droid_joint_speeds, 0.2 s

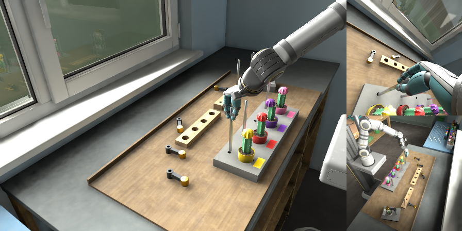R joints -43 14 -2 111 -46 52 99, 436 204 177, 0 0 -100, 87 -50 0, 2, tips 13 32 105, 21 46 105, 5 48 105. Torso joints 537. Base. Camera 149 877 615, 51 -69 -52, -82 -57 -5

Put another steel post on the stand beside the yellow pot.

[0.00, 0.01, -0.01, 0.01, -0.01, -0.02, 0.02, 1.00, 0.000, 0.000, 0.000, 0.000, 0.000, 0.000, 0.000, 0.000, 0.000, 0.000, 0.000, 0.000, 0.00]
